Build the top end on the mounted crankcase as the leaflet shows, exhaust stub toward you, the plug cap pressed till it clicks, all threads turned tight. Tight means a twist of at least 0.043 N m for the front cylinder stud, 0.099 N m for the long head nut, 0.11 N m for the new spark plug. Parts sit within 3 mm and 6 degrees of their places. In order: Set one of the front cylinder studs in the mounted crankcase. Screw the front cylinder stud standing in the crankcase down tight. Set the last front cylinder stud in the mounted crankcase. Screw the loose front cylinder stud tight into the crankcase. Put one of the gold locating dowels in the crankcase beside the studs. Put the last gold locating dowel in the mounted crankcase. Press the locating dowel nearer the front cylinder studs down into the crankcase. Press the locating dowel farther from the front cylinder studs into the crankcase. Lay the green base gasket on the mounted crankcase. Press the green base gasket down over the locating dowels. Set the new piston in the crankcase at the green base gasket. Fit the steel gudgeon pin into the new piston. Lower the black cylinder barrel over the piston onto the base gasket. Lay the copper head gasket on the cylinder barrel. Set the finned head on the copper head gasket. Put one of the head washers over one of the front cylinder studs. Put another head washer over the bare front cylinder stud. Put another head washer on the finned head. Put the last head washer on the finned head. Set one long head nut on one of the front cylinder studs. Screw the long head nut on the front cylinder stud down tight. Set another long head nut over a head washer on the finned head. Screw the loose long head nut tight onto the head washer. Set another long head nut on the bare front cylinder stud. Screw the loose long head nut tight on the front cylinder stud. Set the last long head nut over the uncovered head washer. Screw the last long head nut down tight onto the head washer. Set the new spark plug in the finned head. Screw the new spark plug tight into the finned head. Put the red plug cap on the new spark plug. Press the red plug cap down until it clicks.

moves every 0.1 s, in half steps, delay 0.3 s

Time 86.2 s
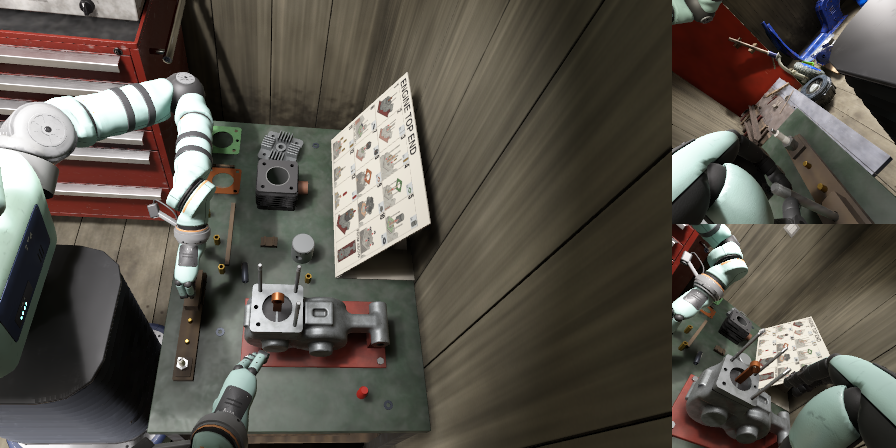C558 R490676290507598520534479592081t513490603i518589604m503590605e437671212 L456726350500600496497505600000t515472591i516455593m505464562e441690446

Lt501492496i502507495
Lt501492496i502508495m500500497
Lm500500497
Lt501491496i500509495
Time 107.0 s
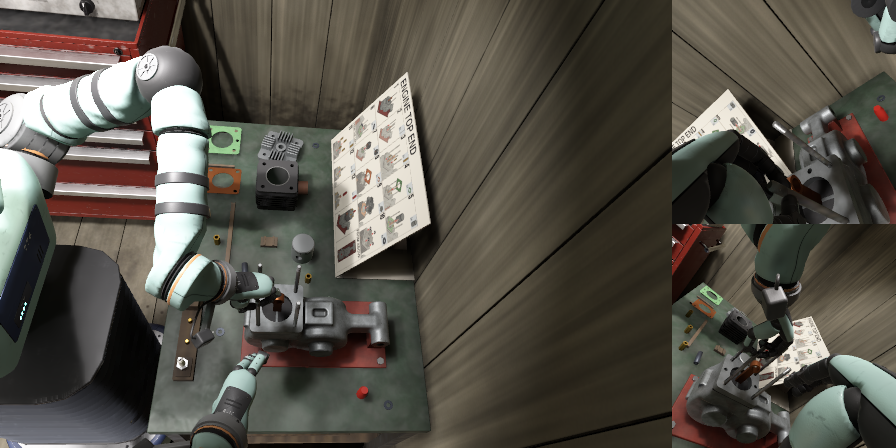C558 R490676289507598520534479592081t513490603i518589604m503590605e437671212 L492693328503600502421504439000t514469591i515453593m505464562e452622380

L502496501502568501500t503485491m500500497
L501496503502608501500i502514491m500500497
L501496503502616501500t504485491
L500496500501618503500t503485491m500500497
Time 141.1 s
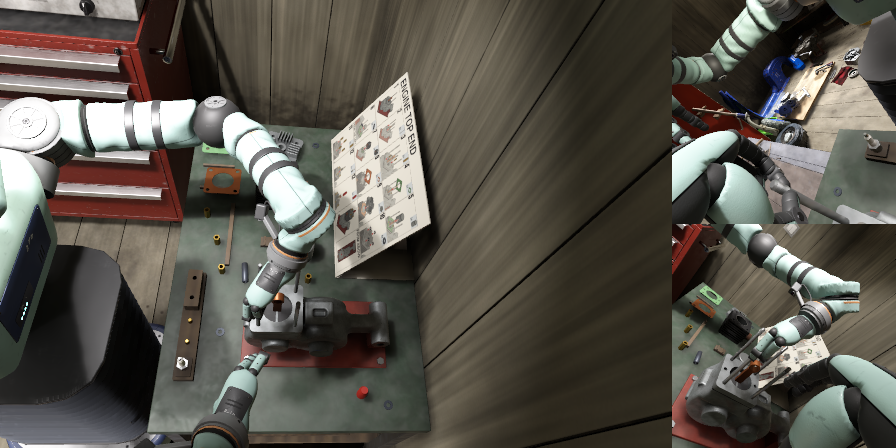C558 R490677289507598520534479592081t513490603i518589604m503590605e436670211 L493693327497600496557505582000t517468591i515453592m506463553e467665402

hold
hold
Lt499482488i504517486
Ri499500500m500494500
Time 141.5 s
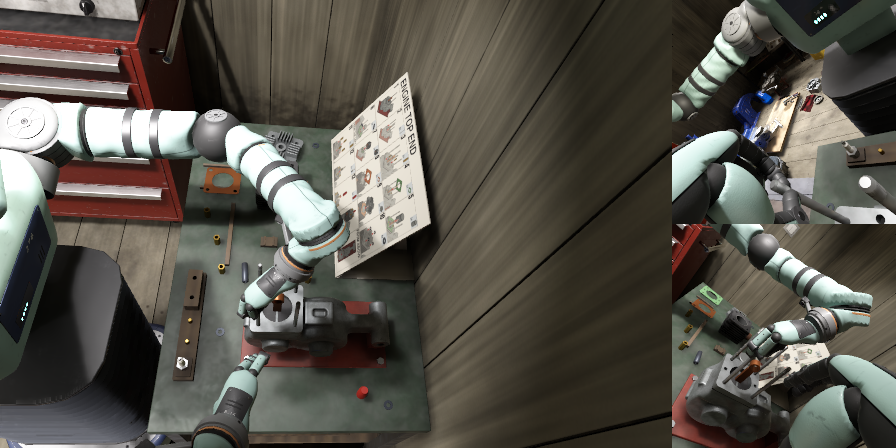C558 R490677289507598520534479592081t513490603i518589604m503590605e436670211 L493693327496600496572506569000t517468591i515453592m506463553e467665397

Ri498500500m500472495
Ri496500500m501453477
Ri496500500m502455463
Rm502474466
Rm501491479
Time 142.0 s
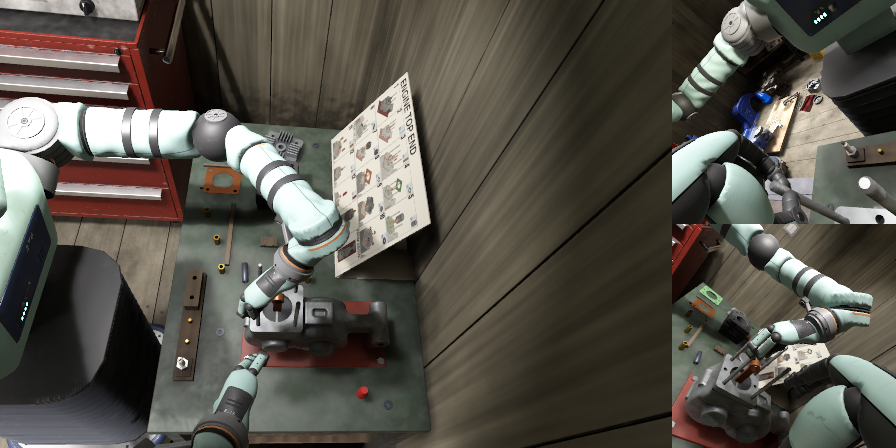C558 R490677290507598520534479592079t513490603i516589604m503573604e436670211 L492693327496600496572505569000t516468591i515453592m506463553e467665397

Rm500498492
Rm500499495
L497496503500500500500
hold
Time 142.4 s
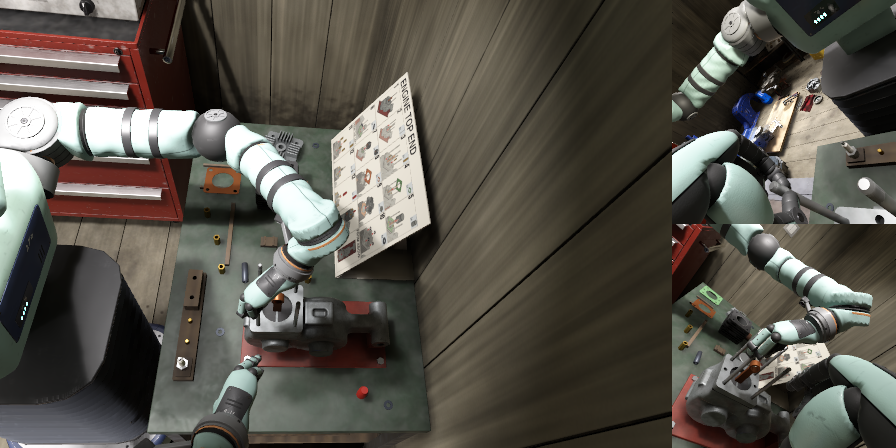C558 R490677289507598520534479592060t513489603i513588604m505537567e436670211 L492693327496600496572505569000t516468591i515453592m506463553e467665397

hold
hold
L497498503500500500500
hold
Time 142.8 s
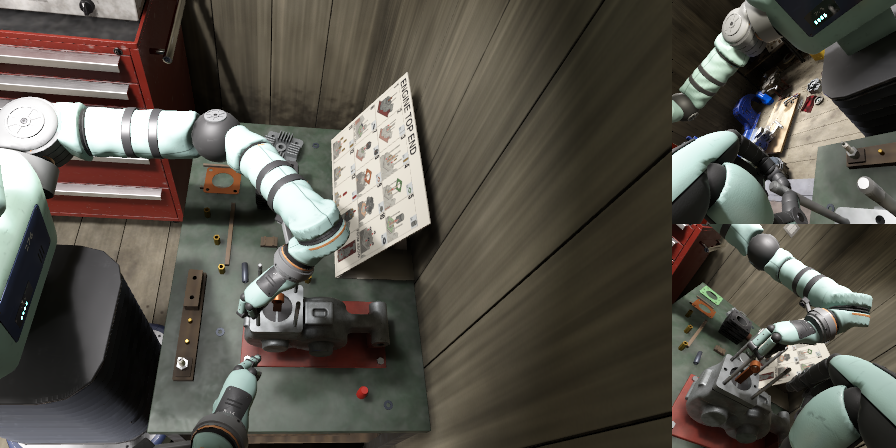C558 R490677290507598520534479592060t513489603i513588604m505536563e436671212 L492693327496600496572506569000t516468591i515453592m506463553e467665397

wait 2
Lt499484489
Lt499492495i502509494
Lt500501500i500501500
Li500499500
Lt500502500i500498500
Lt500502500i500497500
Lt500503500i500496500
L497496501t499508501i499492500m500501504
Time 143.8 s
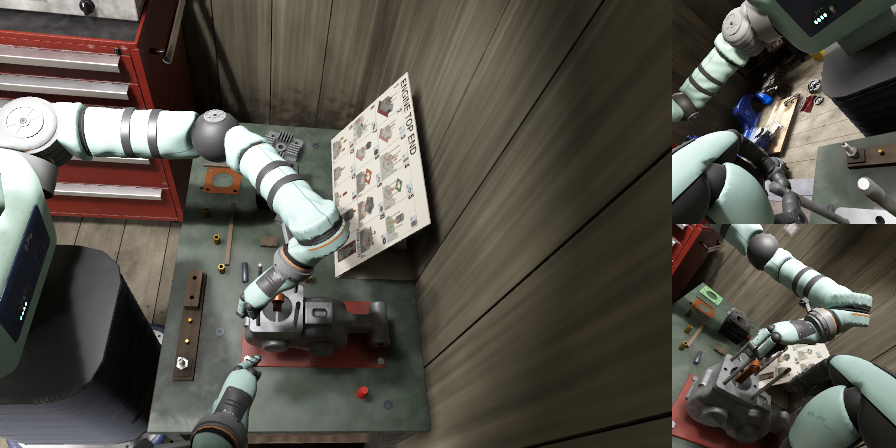C558 R490676290507598520534479592060t513489603i513588604m505536563e436671212 L492693327496600496572506569000t516470591i515451592m506463553e467665397

Lm500500505
Lt498506500m499500506
Lm499500505
Lt499501499m500500504
Li500500499m500500503
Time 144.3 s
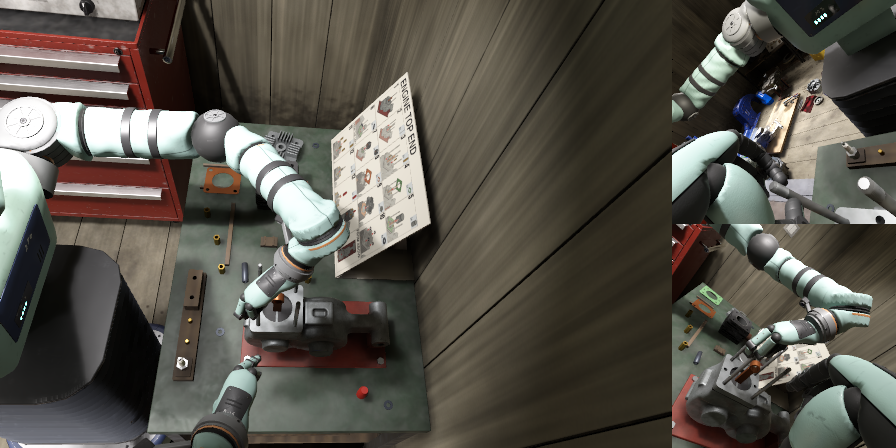C558 R490677289507598520534479592060t513489603i513588604m505536563e436671212 L492693327496600496572506569010t516476591i515444592m506463556e467665397

L497480503503500499500m500500502
Ri500499500 L495454507503498497500e500486491
R494510515497500497500t500506501i500494501 L492446525501488498500e498494519
R489532535495500491500t500511501i500489501 L491454551497472501500
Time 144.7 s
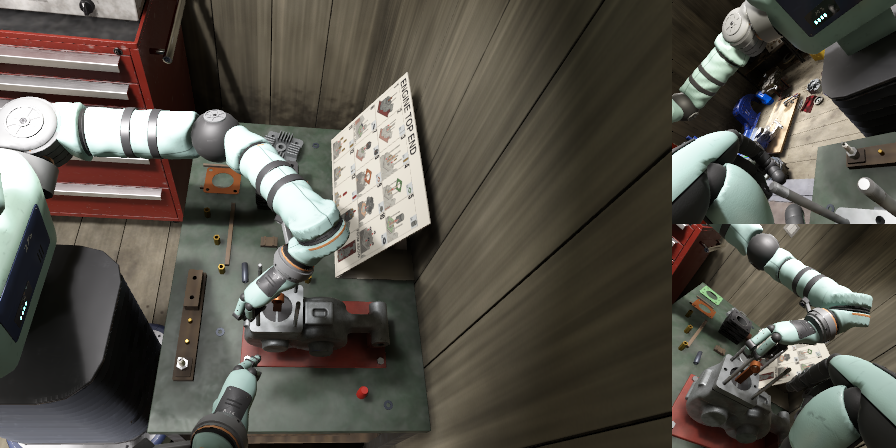C558 R490677290507598520534479592060t513489603i513588604m505536563e436671212 L492692327496600496572506569012t514478591i514443592m505463561e467664397

R487554555494500489500t500512501i500490500 L492464579494456504500
R484570572491500485500t500513500 L490470603491444505500
R478578580491498481500t500512500i500493499 L489480606491444505500
R475580578493498482500t500512500i500490500 L489492591494452504500
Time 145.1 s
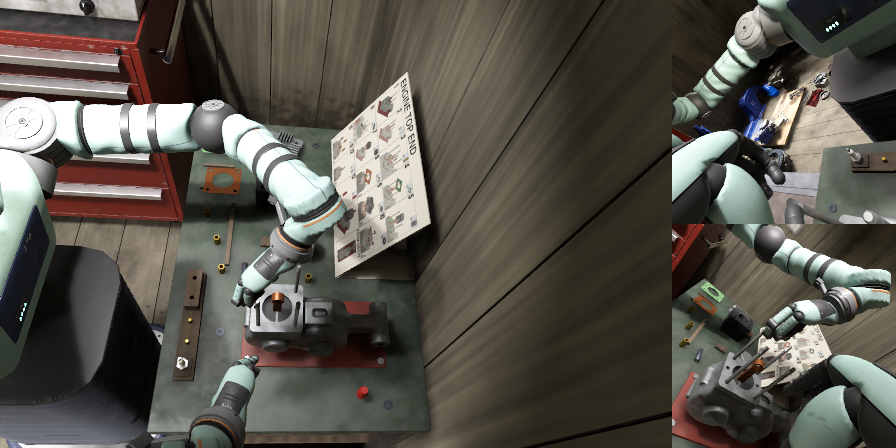C558 R489682294511598518533480592048t513497604i513578607m505536563e438674213 L491682334497600495561506579012t514478590i515443591m505463562e465663410

R468580573493498482500t500512500i500489500 L489510585495450502500
R463580571491498481500t500510500i500489500e529570549 L489532591492440503500
R457578569491500481500t500509500i500492500e524578554 L489556591490434502500
R449578567491500481500t500507500i500494500e515582557 L489580580491434500500
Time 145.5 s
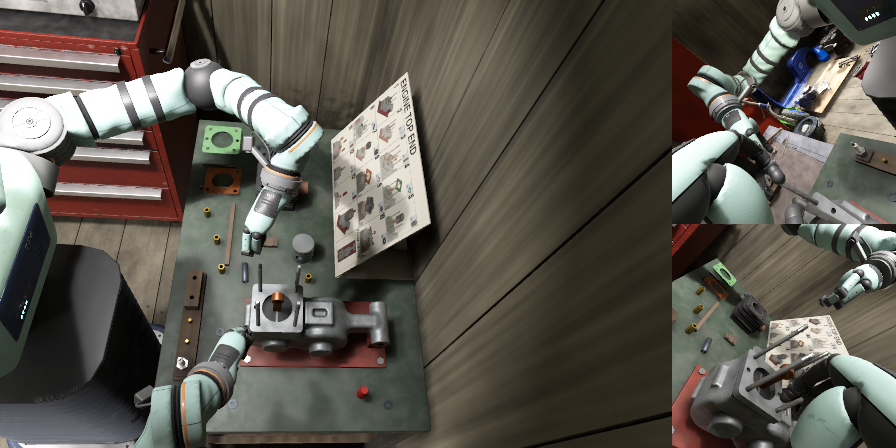C558 R485700311523597511530482594029t513511605i513568606m505536563e445685220 L490680355498599488524512596012t514478590i515443591m505463562e453666436

R441578562492498479500t500503500i500495500e506586561 L492580560492442499500
R435574555492498479500i500498500e495588563 L493564541494456499500
R429572548491500481500t500511497i501486496m500500498e481588564 L495540522496474500500
R423568543491500481500t500502500i500499500m500501500e469586563 L498514506
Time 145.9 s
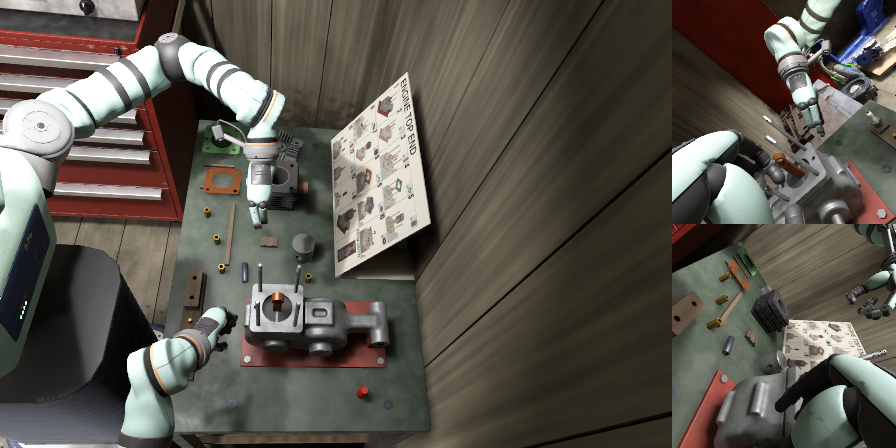C558 R476718326537593505527484595014t513521605i513558606m505536563e448703233 L488694374505598482476518595012t514478590i515443591m505463562e431672456

R429556537492498483500t501509498i501491498m500500499
R445542526495498487500t500496501i499506501m500500501
R465526515
hold
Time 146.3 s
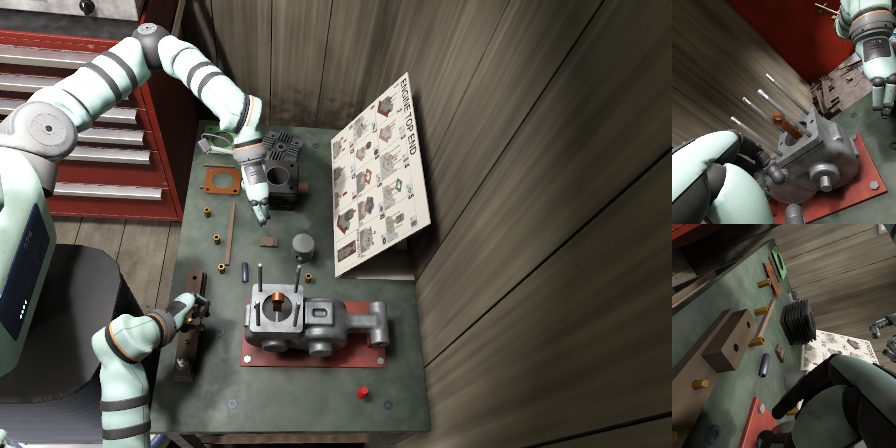C558 R460734336550587499524487596005t513526604i514551604m505536562e442722246 L487702378508598480461521589012t514478590i515443591m505463562e426673459

hold
hold
hold
hold
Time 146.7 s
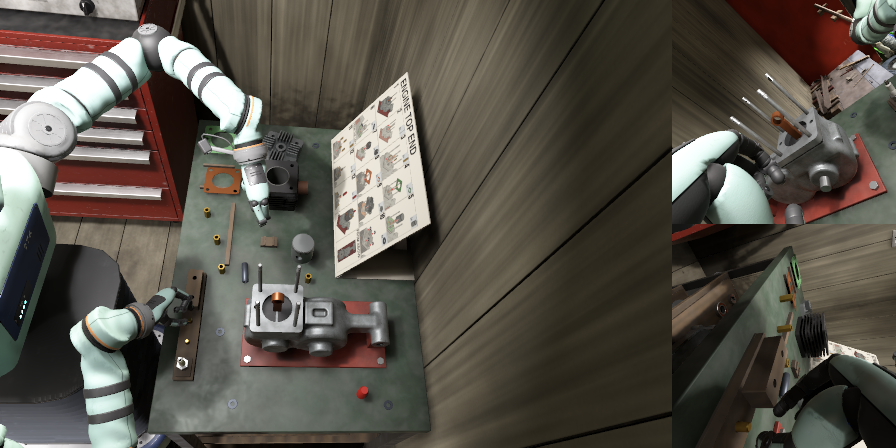C558 R454739340554584498523488597010t513523604i513555605m505536563e439726249 L488702378508598481461521590012t514478590i515443591m505463562e426673459

L497496497
R500498496 L498496495
L500496496
hold
hold
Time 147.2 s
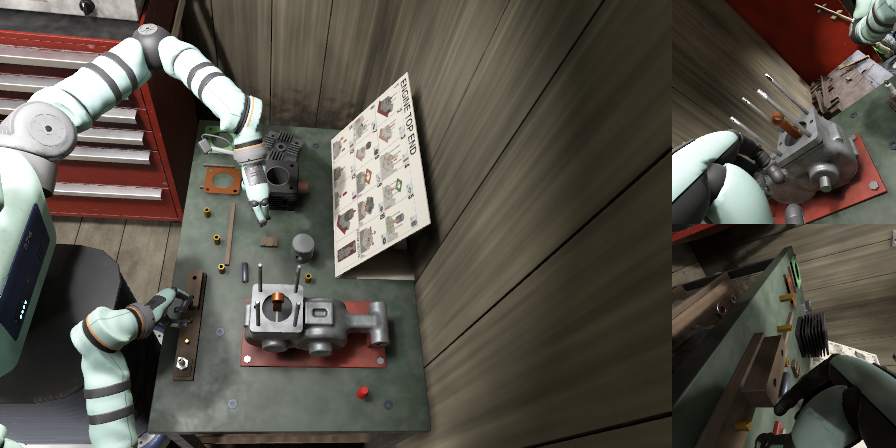C558 R455739339554584498523488597011t513523604i513556605m505536563e439726248 L488702378508598481461521590012t514478590i515443591m505463562e426673459

hold
R496512498
R494528498
R496528498
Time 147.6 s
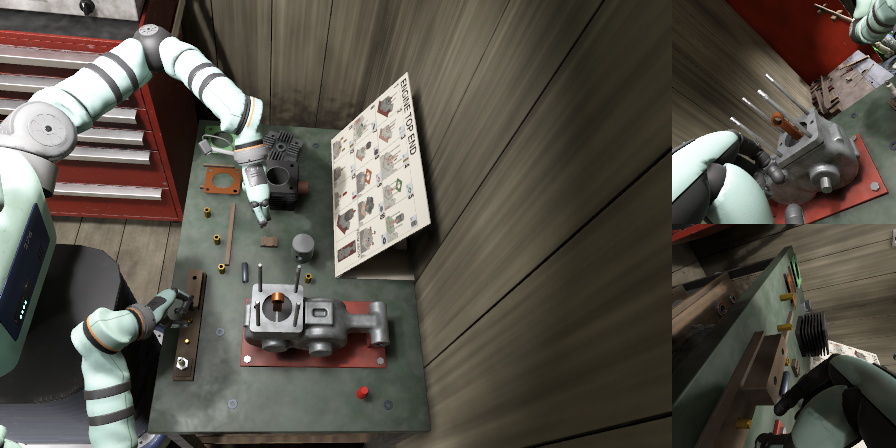C558 R455739339554584498523488597011t513523604i513556605m505536563e439726248 L488702378508598481461521590012t514478590i515443591m505463562e427673459

R498520499
R498518499t500503500i500500501
R498518499496500500500t500505500i500497501
R501512503i500498501
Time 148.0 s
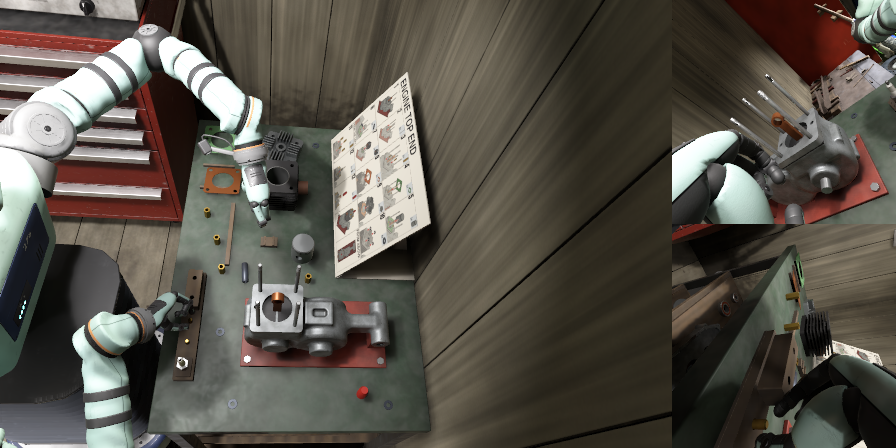C558 R454743339554584499523486596010t513523604i513555605m505536563e437726246 L487701377508598481461521590012t514478590i515443591m505463562e427673459

Rt500504500i500497500
Rt501504500i500496500
Rt501505500i500496500
Rt502505500i500502500
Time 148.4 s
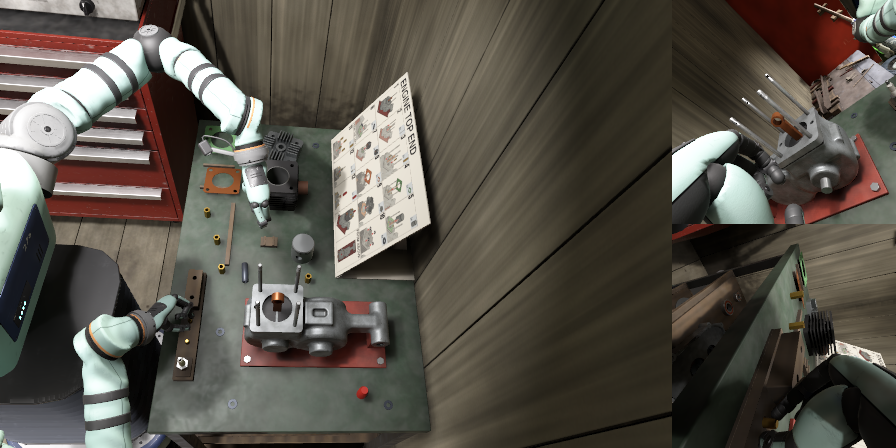C558 R454745338554584498523487597003t511527604i513549605m505536563e436727246 L488702377508598481461521590012t514478590i515443591m505463562e427673459

Rt503505500i500502500
Rt503503499i501497499
Rt503506498i501493498m500500498
Ri501491498m500500497
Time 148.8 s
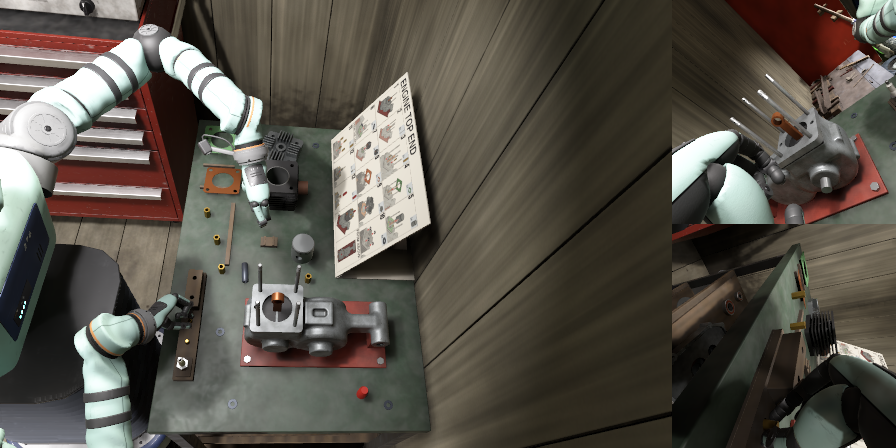C558 R454745339554584498523488597000t510530605i514547605m505536563e436727246 L488702377508598481461521590012t514478590i515443591m505463562e427673459

Rt503506498i501493498
Rm500500497
Rm500500497
R498498499
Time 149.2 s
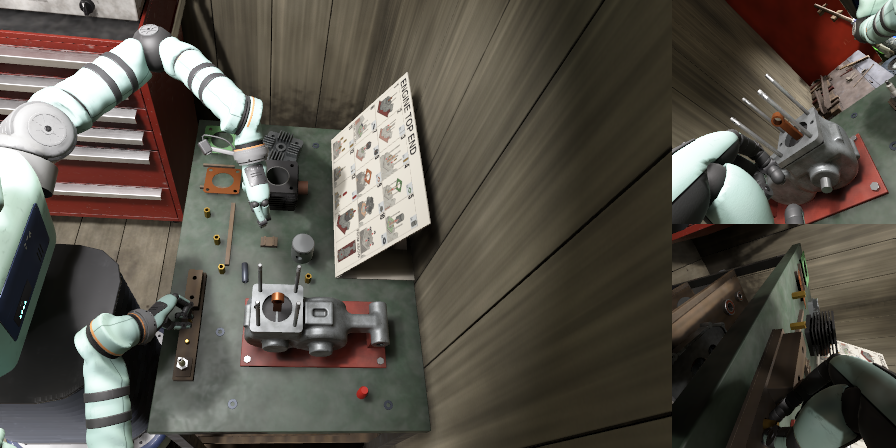C558 R454745339554584498523488597000t510530604i514546605m505536560e437727247 L488702378508598480461521590012t514478590i515443591m505463562e427673459

R498494499
R501478498m500500497
R505458498500498500500t501504499i500496499
R520440498500492500500i500497499m500501499e542462499
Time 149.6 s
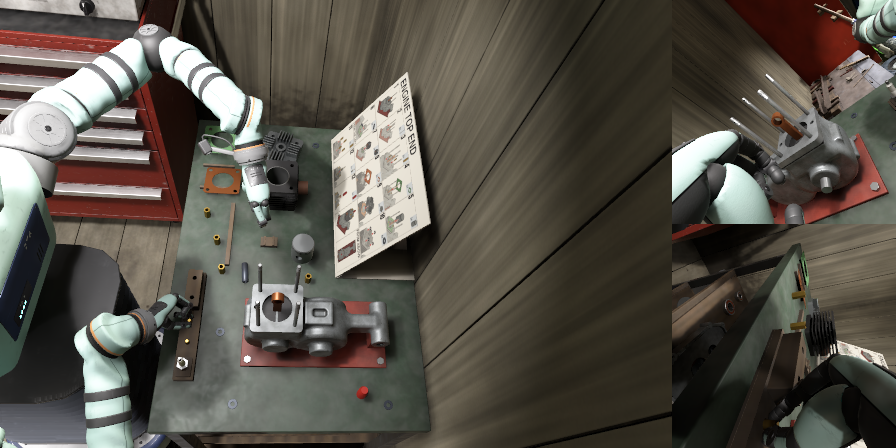C558 R454745339554584498523488597000t511530604i514546605m505536557e437727247 L488702378508598481461521590012t514478590i515443591m505463562e427673459

R539430495500488500500e558438488
R549426493502486501500t501503499m500500501e556428481
R549426493500486500500m500500501e551424478
R549424493500486500500
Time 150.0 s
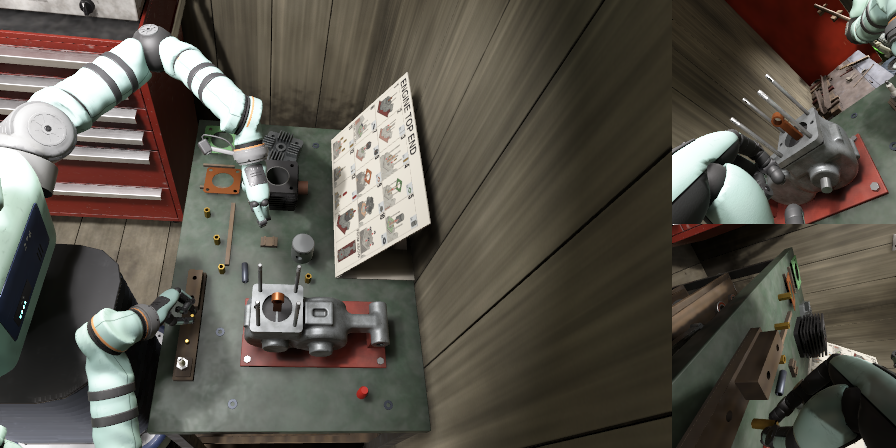C558 R459733338554584500518488598000t511530604i514547605m505537556e445719246 L488701378508598481461521590012t514478590i515443591m505463562e426673459

R551424494500486500500
R551426494501486498500
R551428494501484498500
R558440492500484500500t501505499i501495498
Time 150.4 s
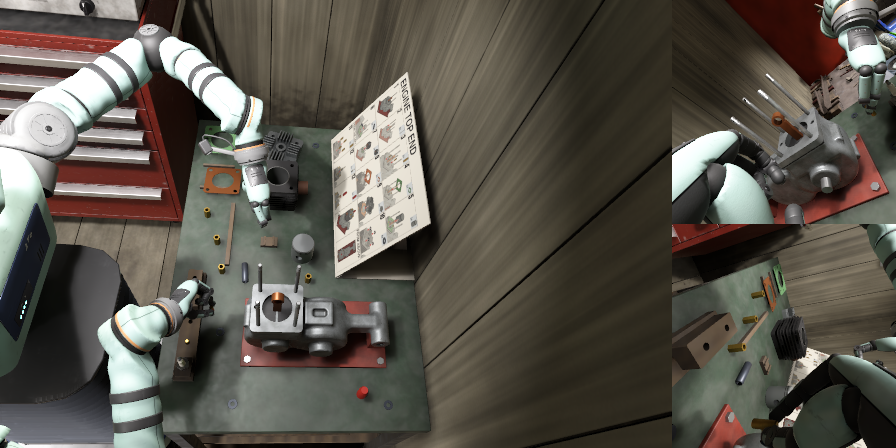C558 R471718337553585506507488599000t512530604i514547605m505537556e454702242 L488702377508598481461521590012t514478590i515443591m505463562e426673459

R564456493502486501500
R555486493502488501500t500506498i501494498m500500499
R540514493501492498500t501507498
R521516496m500500498
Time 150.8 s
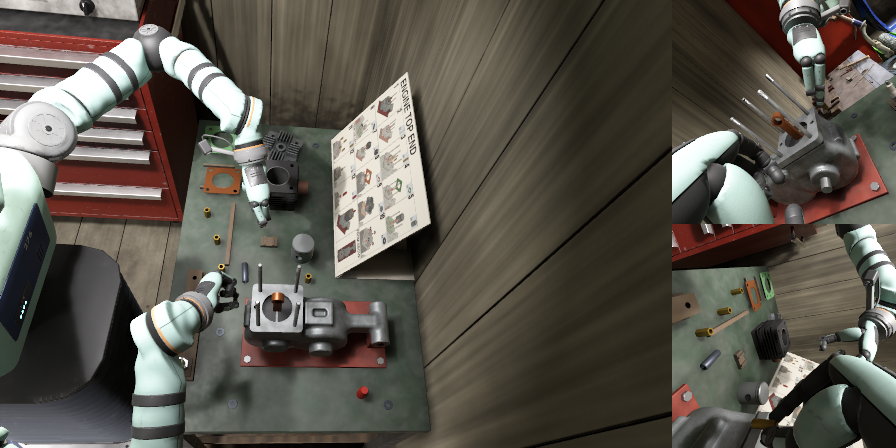C558 R484705337552584513496488599000t511530604i514546605m505537557e458690238 L488702377508598481461521590012t514478590i515443591m505463562e426673459

hold
Rt501504499i501496499
Rt501503499m500500501
hold
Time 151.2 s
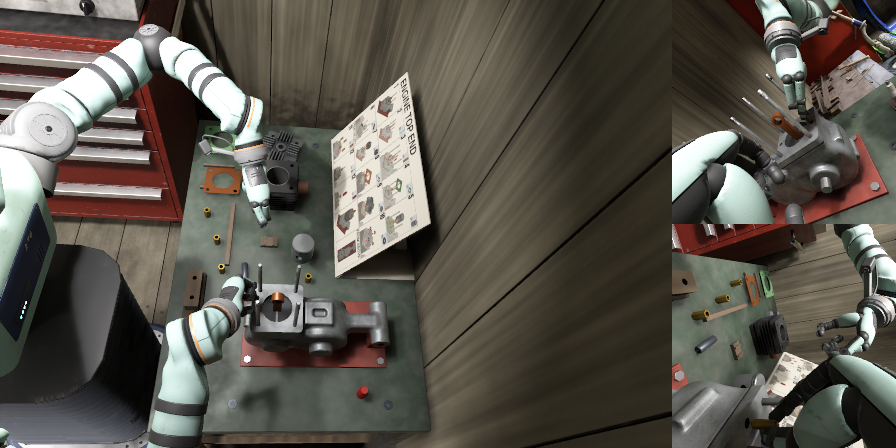C558 R490707336552584515492488599000t511530604i514546605m505537555e457691238 L488702377508598481461521590012t514478590i515443591m505463562e426673459

Rm500500502
hold
R496502498
R496504498
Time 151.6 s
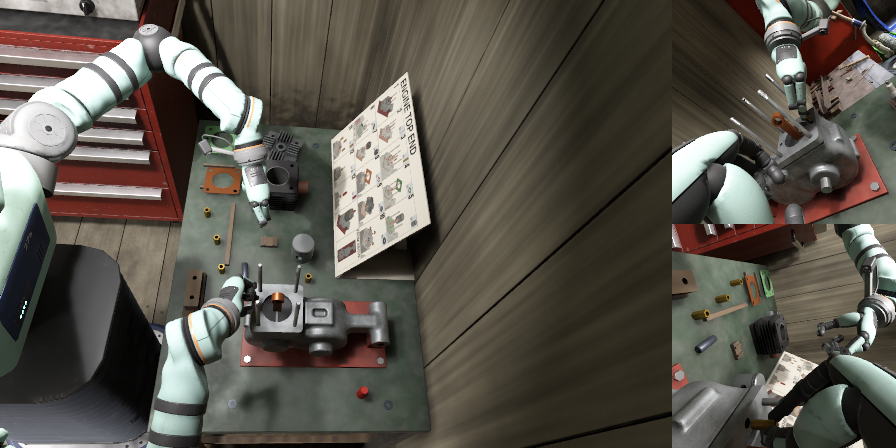C558 R490707336552584515492488599000t511530604i514546605m505537556e457691238 L488702377508598481461521590012t514478590i515443591m505463562e426673459

R498504499
R498504499499500502500
hold
hold
hold
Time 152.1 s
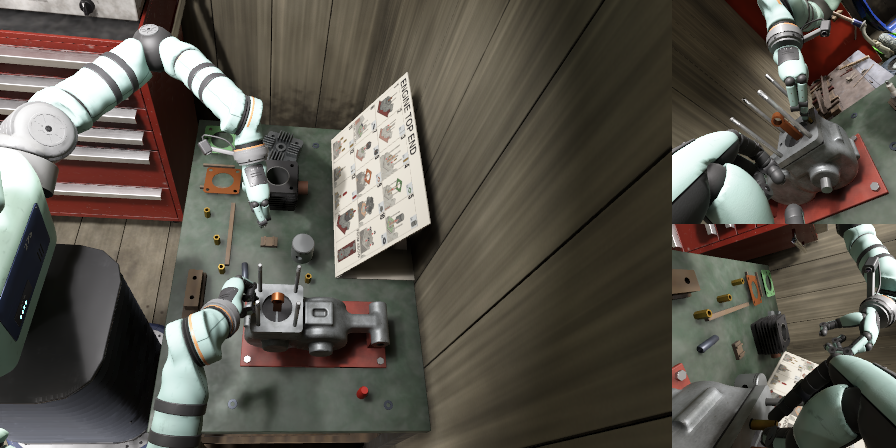C558 R490709336552584515492488599000t511529604i514546605m505537557e457692238 L488702377508598481461521590012t514478590i515443591m505463562e426673459

hold
R498502499
R498504499t500503500i500497499
Rt500501500i500499500
Rt500499500i500501500
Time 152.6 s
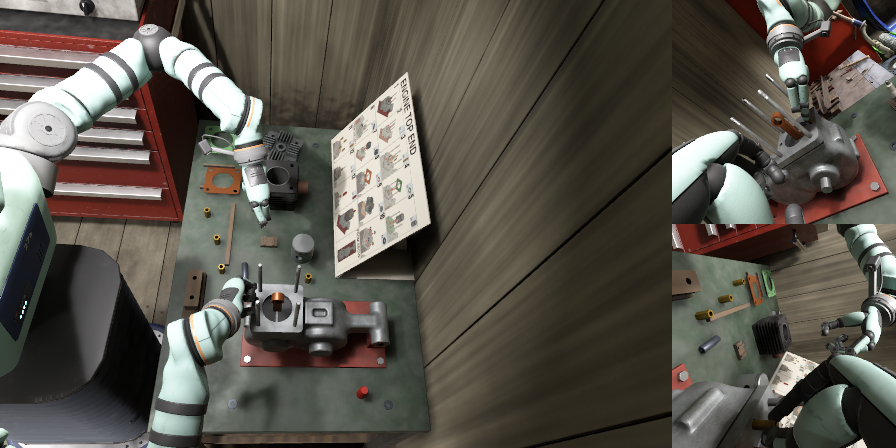C558 R490709336551585514492488599000t511530604i514546605m505537557e457692238 L488702377508598481461521590012t514478590i515443591m505463562e426673459

Rt500499500i500501500
Rt500498500i500502500
Rt501497500i500503500
R496498498t501495500i500504500
Rt501497500i499506500m500500502
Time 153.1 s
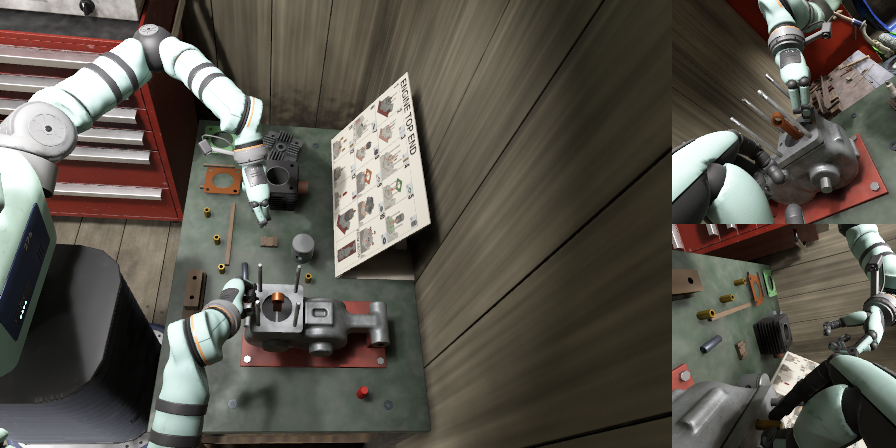C558 R490710336551585514492488599002t510528604i514548606m505537557e456693238 L488702377508598481461521590012t514478590i515443591m505463562e426673459

Rt501499500m500499503
Rt501500500i499503500m500499503
R499494497m500499503
R498486499t501500500m500500502
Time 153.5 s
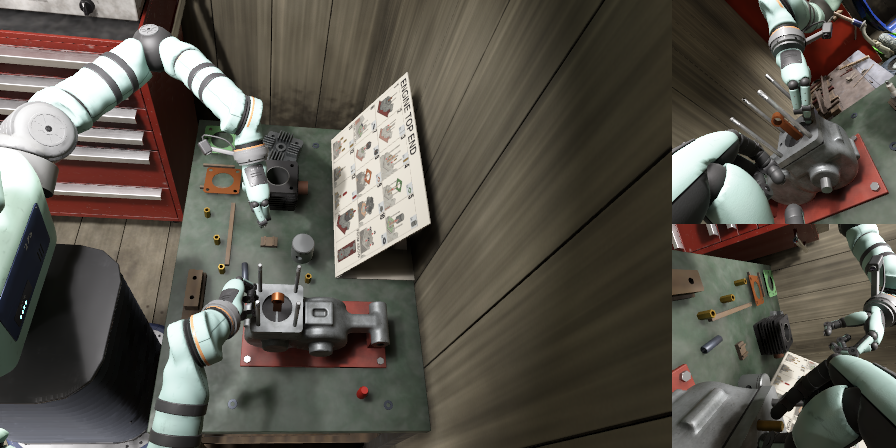C558 R490710336551585514492488599008t511524604i513553606m505537558e456693238 L488702377508598481461521590012t514478590i515443591m505463562e426673459

R496476498m500500502
R488472497
R481474498
R485484500
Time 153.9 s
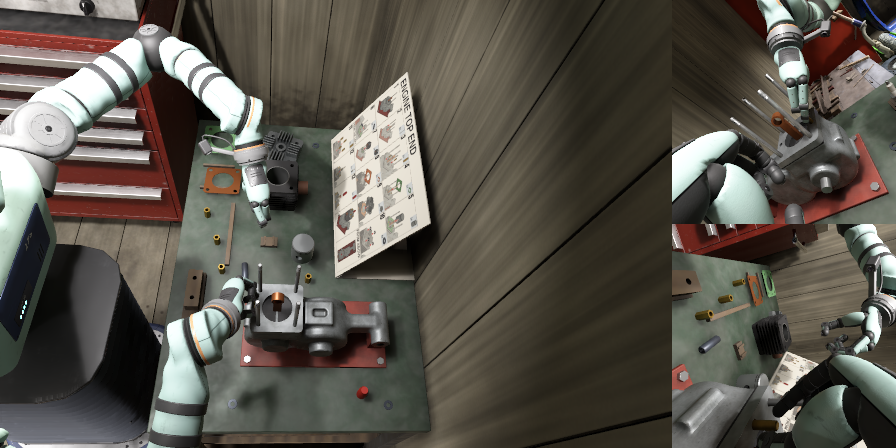C558 R489708336551585514492488599008t512525604i513554606m505536561e457691238 L488702377508598481461521590012t514478590i515443591m505463562e426673459

hold
hold
hold
R470500489498498521500t500498500i500501500
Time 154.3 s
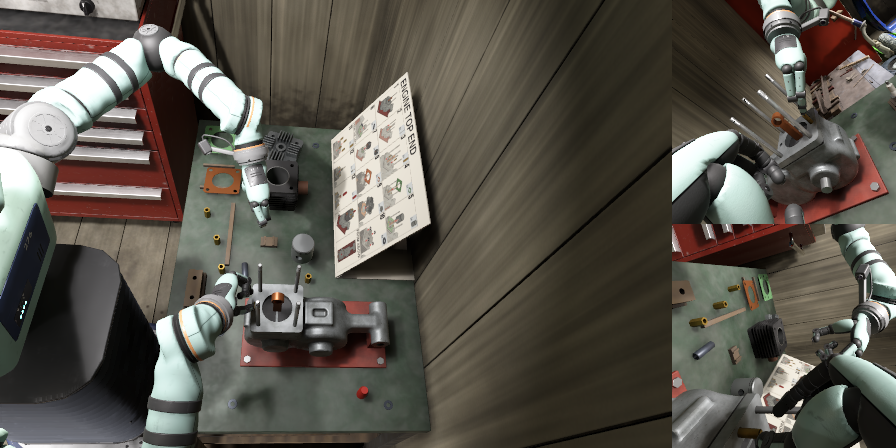C558 R487705336551585514492488599008t513525604i513554606m505536562e457689237 L488702377508598481461521590012t514478590i515443591m505463562e426673459

R439508480495498541500e497484486
R431526479494498554500e493492486
R433546480493498562500e491506490
R445568481491498566500
R456588485491498566500
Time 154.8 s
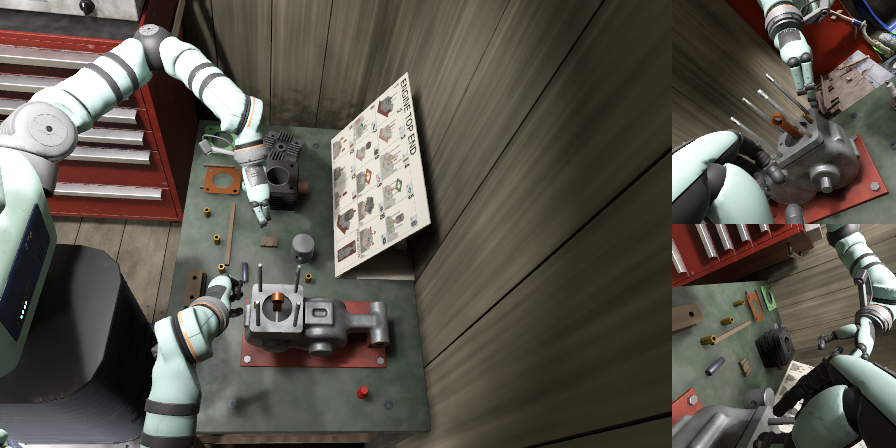C558 R478707333533593513493489599010t512523604i513555606m505536562e457686235 L488702377508598481461521590012t514478590i515443591m505463562e426673459

R462594488493498562500
R466592488492498558500
R472574490495498548500
R479552493496498533500
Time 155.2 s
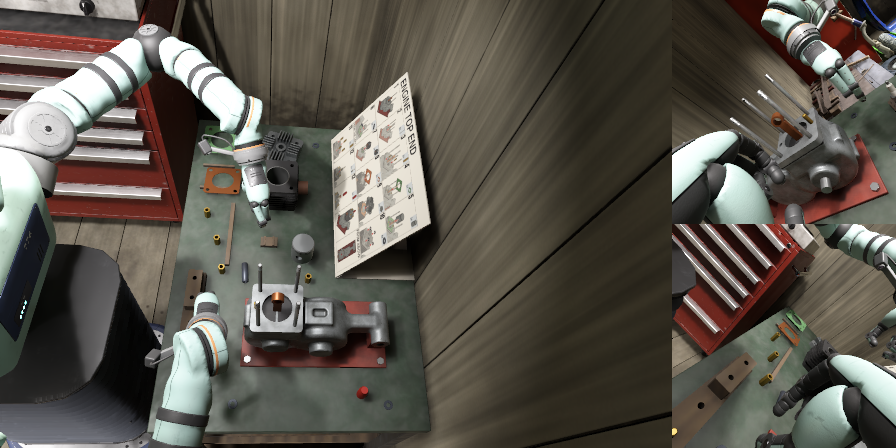C558 R466724330485599507497493600010t512523604i513555606m505536562e454694235 L488702377508598481461521590012t514478590i515443591m505463562e426673459

R489526495497500516500
R494506498
R498498499500500500500
hold
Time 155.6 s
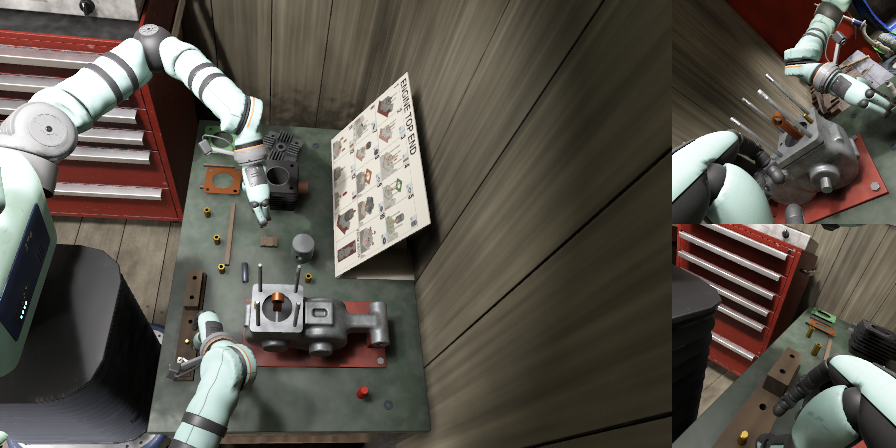C558 R460738328455589503497495600010t512523604i513555606m505536562e452701237 L488702377508598481461521590012t514478590i515443591m505463562e426673459

hold
R486510498
R473522497
R479526498
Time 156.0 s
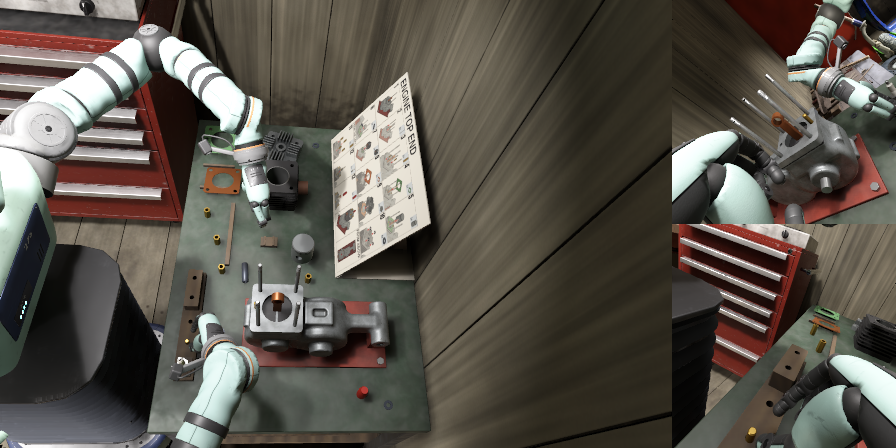C558 R460739328454589503497495600010t512523604i513555606m505536562e452701237 L488702377508598481461521590012t514478590i515443591m505463562e426673459

R492524499
R498514499
hold
R498500499
